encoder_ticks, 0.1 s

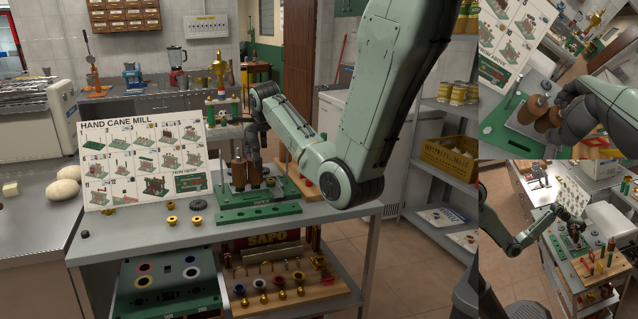R joints 15 7 108 -12 -80 16, 590 -166 106, -1 -2 -100, 83 -55 0, 58, tips 19 17 149, 31 94 150, 8 95 150, -13 50 77. Torso joints 834. Camera -122 492 515, 71 -59 -39, -66 -75 -5
2224,2131,3275,1913,1139,2232,58,19,17,149,31,94,150,8,95,150,-13,50,77,834

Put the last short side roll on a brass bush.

2224,2136,3289,1914,1119,2227,58,19,18,149,31,94,150,8,95,150,-13,48,80,834
